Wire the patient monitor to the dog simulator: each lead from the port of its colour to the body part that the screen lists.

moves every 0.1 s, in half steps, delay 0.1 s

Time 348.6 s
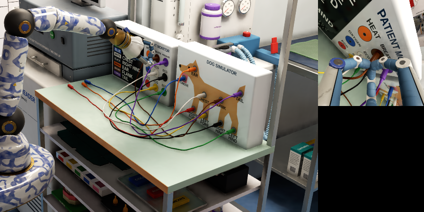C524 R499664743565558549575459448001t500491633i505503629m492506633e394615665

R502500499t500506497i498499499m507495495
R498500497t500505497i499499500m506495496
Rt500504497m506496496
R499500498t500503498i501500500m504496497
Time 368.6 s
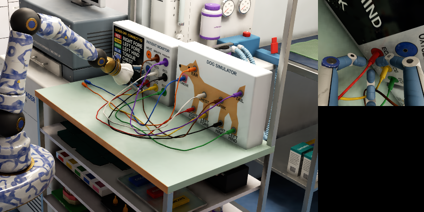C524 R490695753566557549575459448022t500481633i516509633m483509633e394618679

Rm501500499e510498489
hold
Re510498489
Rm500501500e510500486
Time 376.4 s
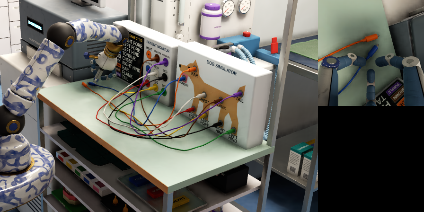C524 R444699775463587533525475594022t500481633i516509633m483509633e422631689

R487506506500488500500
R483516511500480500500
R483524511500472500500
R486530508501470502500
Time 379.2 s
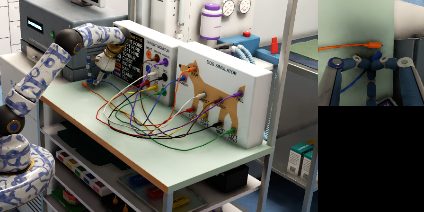C524 R440702777454587519493475596002t500490631i507503628m492506631e427638696

Rt500508495i494497496m511492491
Rt500509495i493496496m512491491
Rt500507496i495497498m510492493
Rt500505497i498499499m507494494
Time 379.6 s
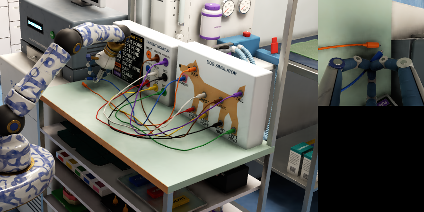C524 R440701777454587519493475596001t500491632i506503628m493506632e427638696

R500496500500504500500t500504497i499500500m506495495
R499490498500512500500t500504498i500500501m505496497
R498486497503522501500t500503499i501501502m504496498
R497484495503528501500t500502499m503497498
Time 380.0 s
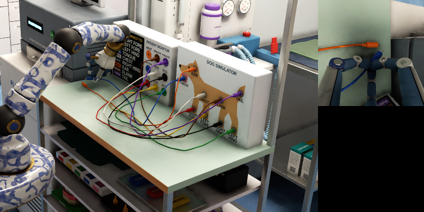C524 R440700777455587521497475597001t500491632i506503629m493506633e426637695

R497480492503532501500m503496497
R497476492504536500500
R498470489504536500500i501501501m503497498
R498468489504534500500t500502499
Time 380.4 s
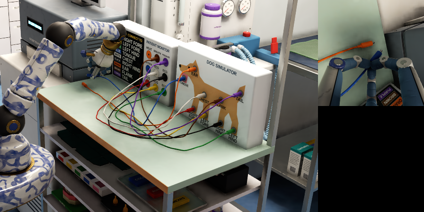C524 R439696776460586532517472595002t500491633i507504631m493506633e420629688

R499466487503536501500m502497498
R501462483503536501500i501501501
R507460481504534500500
R512462478504534500500
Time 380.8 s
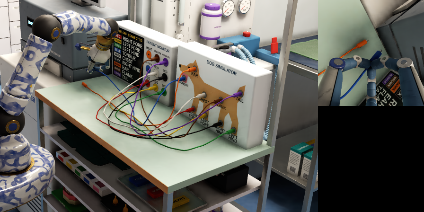C524 R439688773472585545545470584003t500490633i508505631m492506634e410622680

R519466474503534501500
R524470471503536501500
R530476472504536500500
R534482472504534500500
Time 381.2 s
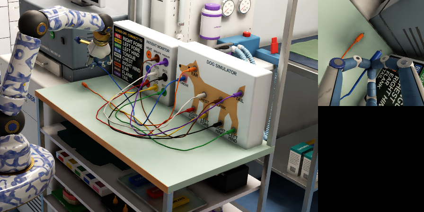C524 R443680768485583554566467568003t500490633i508505631m492506634e401617673

R537488472503534501500i501501501
R538492474503536501500
R539496476504536500500
R540498477504534500500
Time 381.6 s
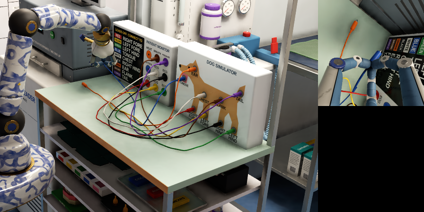C524 R452677762500581558582466547003t500490633i508505632m492506634e395615668

R542498476503534501500
R543502478503536501500
R542502481503536498500
R540502482503536498500
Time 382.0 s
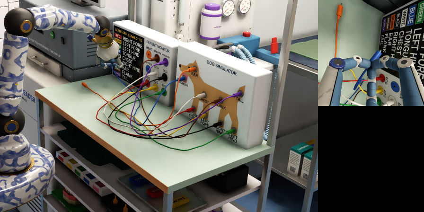C524 R462677757516579559591466522003t500490633i508505632m492506634e393615666

R542504483504536500500
R543504485503534501500
R539504487502534499500
R535504488503536498500
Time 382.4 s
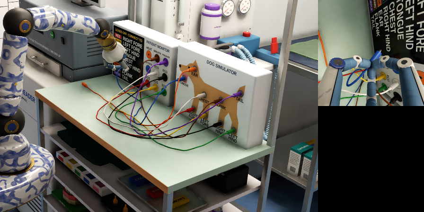C524 R471678753531578554594466496003t500490633i508505632m492506634e392615666

R531504490504536500500
R529504494503536501500
R527504495503536501500
R523504495504534500500
